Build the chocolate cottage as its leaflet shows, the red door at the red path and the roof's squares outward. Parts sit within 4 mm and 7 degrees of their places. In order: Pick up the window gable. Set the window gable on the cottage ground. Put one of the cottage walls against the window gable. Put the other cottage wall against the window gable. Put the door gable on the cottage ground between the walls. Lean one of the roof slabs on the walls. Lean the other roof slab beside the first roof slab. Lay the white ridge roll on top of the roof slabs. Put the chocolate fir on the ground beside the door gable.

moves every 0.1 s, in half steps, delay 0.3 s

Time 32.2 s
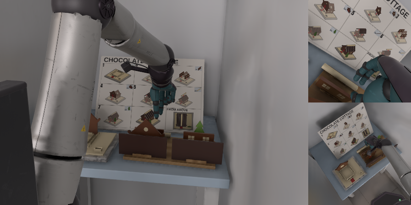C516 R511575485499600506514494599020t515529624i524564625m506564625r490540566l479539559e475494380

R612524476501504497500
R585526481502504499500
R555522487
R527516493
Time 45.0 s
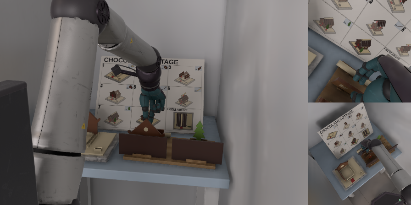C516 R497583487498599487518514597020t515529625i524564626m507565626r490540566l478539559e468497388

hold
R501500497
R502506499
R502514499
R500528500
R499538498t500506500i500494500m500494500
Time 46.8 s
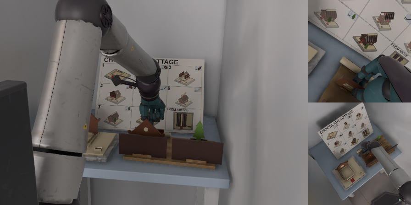C516 R497590487498599487518514597003t515537625i524555626m506556626r490540564l479539558e469498391

R481450495500486500500r499500497l500501498
R469456494500474500500
R461470491500466500500r500501497l500500498
R454482489500458500500
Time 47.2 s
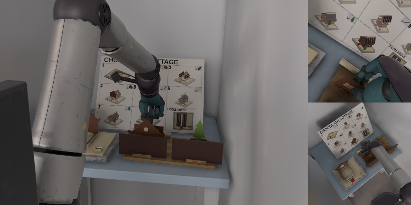C516 R496586487498599486517514598003t515538624i524555626m506556625r491540561l479540555e469497390

R451490488500454500500r500501498l500501498
R450494489500452500500
R450496489500452500500
R450496489500452500500r500501499l500501499
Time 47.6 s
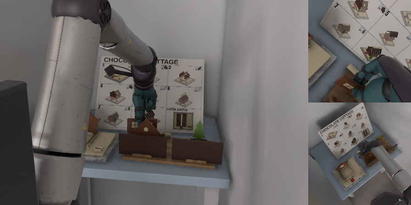C516 R488582486502599486494514599003t515538624i524555626m506556625r490541558l479540553e470496386

R450496489501452502500
R450496489501452502500
R450496489501454502500
R450496489500454500500
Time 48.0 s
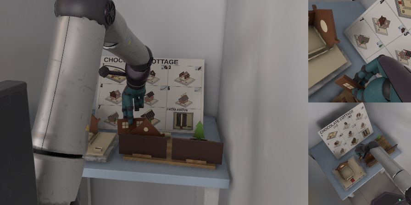C516 R481581485505599487470514594003t515538624i524555626m506556625r490542557l478542552e471496385

R450496489500452500500
R450494489500452500500
R450494489498452501500
R450494489498452501500
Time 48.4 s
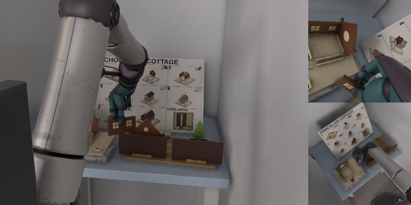C516 R473581483508599489446514583003t515538624i524555626m506556625r490542556l478542551e473496385

R450496489498452501500
R450496489500452500500
R449496487500452500500
R451496486500452500500
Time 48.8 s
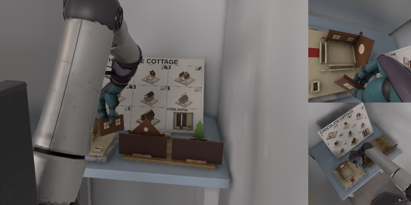C516 R464580482511599491425514565003t515538624i524555626m506556625r490542556l478542551e474497387

R451496488501452502500
R457500490500452500500
R464506492500456500500
R473514492498460501500
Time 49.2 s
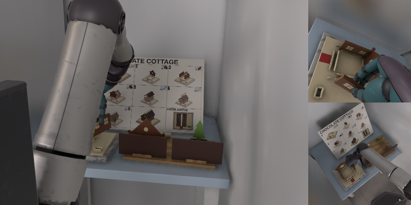C516 R455580480514599495409514539003t515538624i524555626m506556625r490542556l478542551e475499391

R483520492498468501500
R491520495500478500500
R496516495501488502500
hold
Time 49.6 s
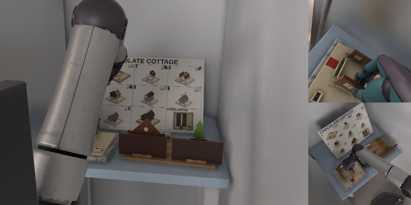C516 R450581479514599498403515518003t515538624i524555626m506556625r490542556l478542551e476501394

hold
R502500499500500500500
hold
hold
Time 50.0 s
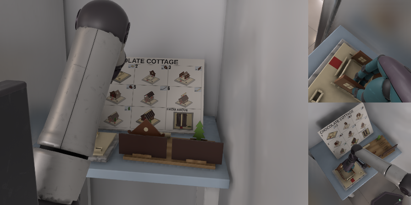C516 R449584479514599499402514511003t515538624i524555626m506556625r490542556l478542551e477502396

R502498499501500502500e494500502
R503498501502500506500
R504500505504500509500
R507500506503500512500
R507504506503500512500
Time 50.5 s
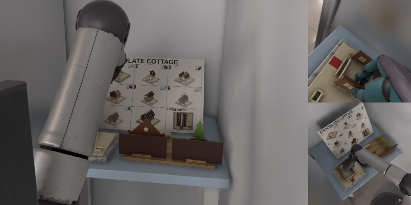C516 R449584479514599499402514511003t515538624i524555626m506556625r490542556l478542551e477503397

R507506506502500510500
R503512503
R502516499502500504500
R501516497
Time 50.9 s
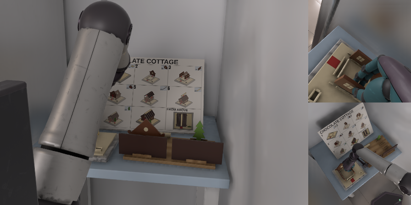C516 R450585481507600500401507511003t515538624i524555626m506556625r490542556l478542551e479504398

R501514497
hold
hold
hold
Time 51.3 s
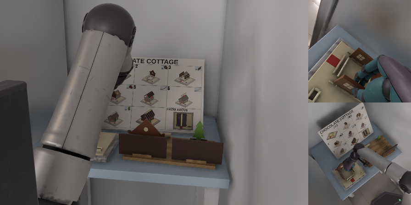C516 R450587481505600501401505511003t515538624i524555626m506556625r490542556l478542551e480504398

R502500499t501508497i499495498m500496498
R502498499t501500500i500499500m500499500
Rt500498500i500502500m500502500
Rt500496500i500505500m500505500
R501498497t500493500i500510500m500509500r500499502l500499501
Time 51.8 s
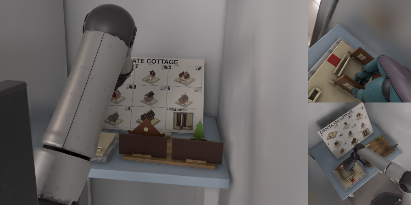C516 R450588481505600501401505511004t515537624i524555626m506556625r490542556l478542551e480504399

Rt500493500i500508500m500508500r500497503l500500503
Rt500496500i500505500m500504500r500499506l500499504
Ri500501500r500499504
R501492497t500499500m500501500r500500503l501498505
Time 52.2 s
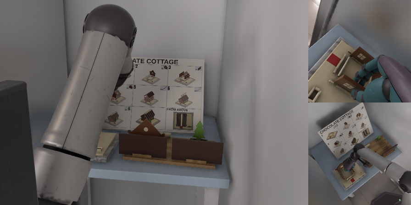C516 R450588481505600501401505511016t515531624i524562626m506562626r490542557l478541552e480504398

R501484497m500501500r500500502l501498503
R506472498500506500500r500500502l501499503
R509462496501514502500r500500502
R520458496501524502500r500500502l500500502
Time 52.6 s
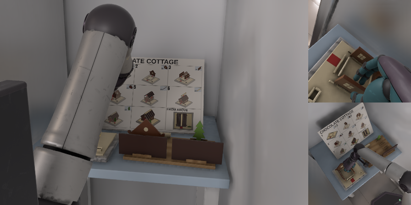C516 R450587481505600501401505511021t515529624i524565626m506565626r490540562l478540556e480504398

R530464494501534502500r500500502
R540472491501542502500
R546476491501548502500
R551478491501550502500
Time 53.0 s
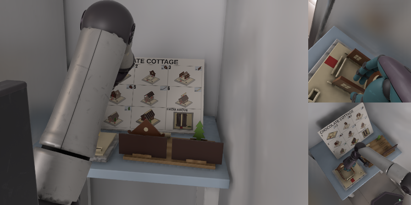C516 R451582481505600501402505518022t515528624i524565626m506566626r490540564l479539559e479502395

R552478490501550502500
R552480490503550501500
R552478490502550499500
R552478490502550499500
